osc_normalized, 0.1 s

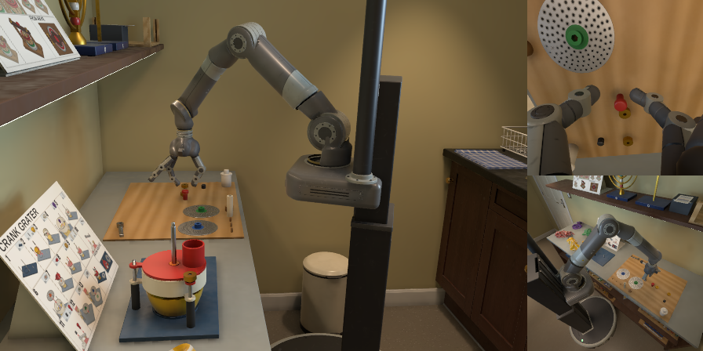R 620 -153 106, 0 -1 -100, 98 20 0, 42, tips 0 -34 176, 30 124 157, 0 31 178, -30 124 157. Base. Camera -135 1534 672, 24 -93 -28, -96 -26 3

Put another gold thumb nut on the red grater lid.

[0.074, -0.142, -0.040, 0.006, 0.002, 0.017, 0.45, 0.000, 0.000, 0.000, 0.000, 0.000, 0.000, 0.000, 0.000, 0.000, 0.000, 0.000, 0.000, 0.000, 0.000, 0.000]
